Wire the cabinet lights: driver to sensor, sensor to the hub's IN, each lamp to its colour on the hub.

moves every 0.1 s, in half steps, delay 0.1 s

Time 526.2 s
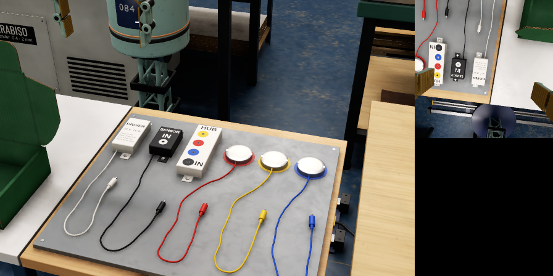C536 R440633531500600500404500528176e439466615

hold
B500503498
B500510494
B500520488
B500531481
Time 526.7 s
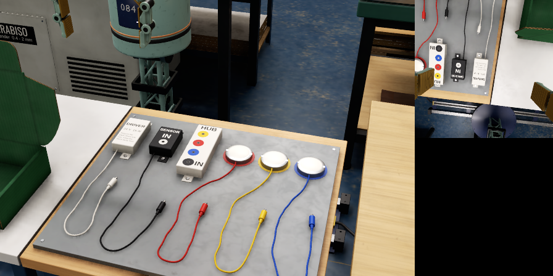C536 R440633530500600500404500529176e440466615

B499541475
B498548470
B497554466
B496559464
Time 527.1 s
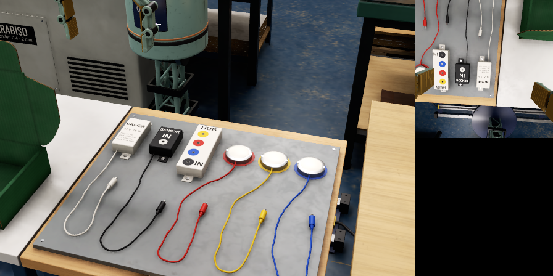C536 R442633526500600500407500537176e448466611

B494562462
B491563461
B490561460
B489558462
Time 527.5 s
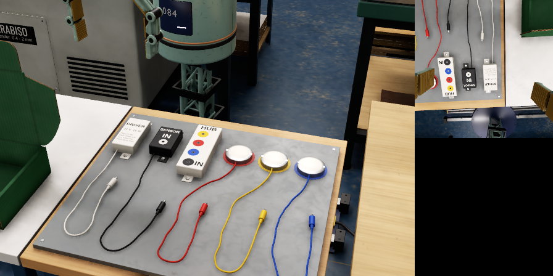C536 R447633521500600500412500547176e462466605

B488554464
B488549468
B488542472
B489534477
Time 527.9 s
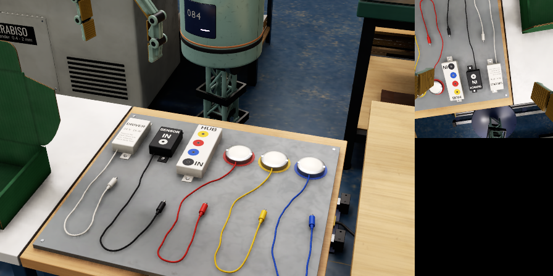C536 R450633520500600500417500556176e474466601

B492525483
B495515489
B497506495
hold
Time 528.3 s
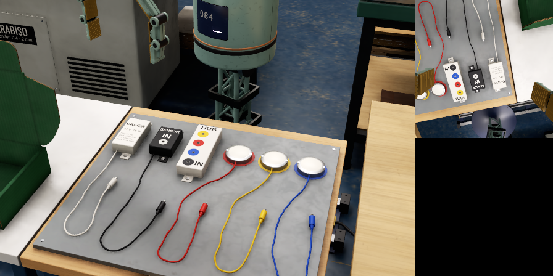C536 R451633520500600500420500560176e480466599

hold
hold
hold
hold
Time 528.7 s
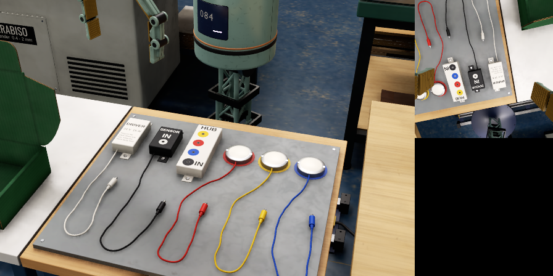C536 R451633520500600500420500560176e480466600

hold
R494514489500500500460
R487532475501498499460
R479556457510494495460
R474570445515490492500
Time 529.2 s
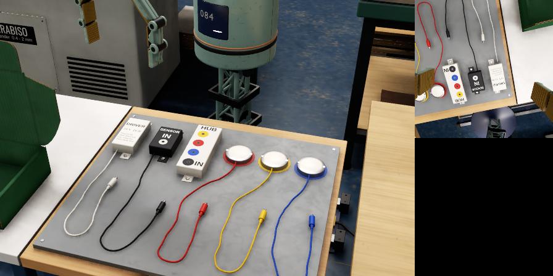C536 R450636518500600500420500559176e479469596

R474578439516488491460
R474576445516488491460
R476572449514488491460
R476576449514488491460
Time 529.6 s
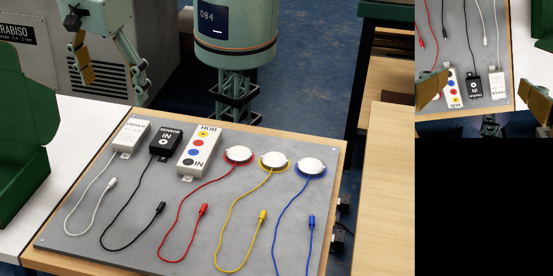C536 R445649507506599513416498554136e470489576

R478574453514488491460
R479574454515488492460
R481574459515490492460
R484576464512490492460
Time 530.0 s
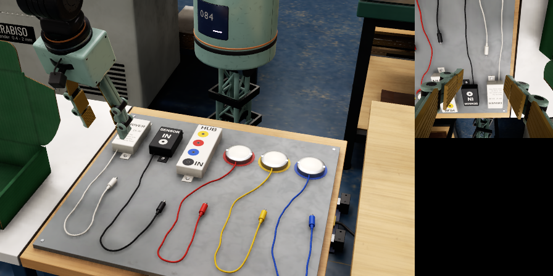C536 R440667495513595528410499544076e463515560

R486576468511490494461
R489580477507492495500
R493584483505494497500
R497562497
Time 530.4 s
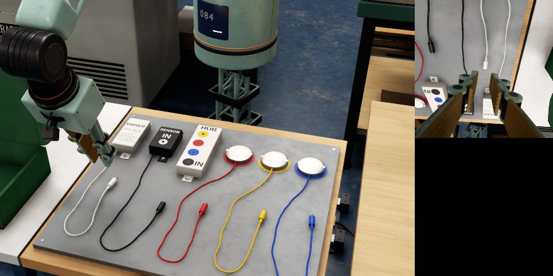C536 R437683488516591539408500538022e459542548

R501536501
R502512504
hold
hold
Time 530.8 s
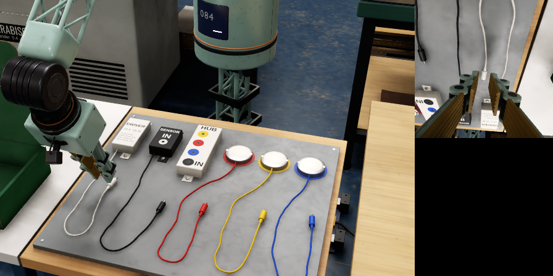C536 R436692488516590540407500537022e458550546

hold
R502506504
R503516508
R505528512
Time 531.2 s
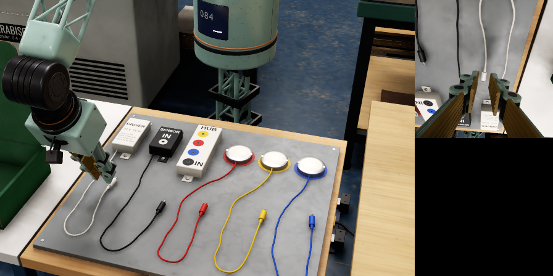C536 R436693488516591539407500537022e458549546

R507536517
R505536518
R504530514
R503520508
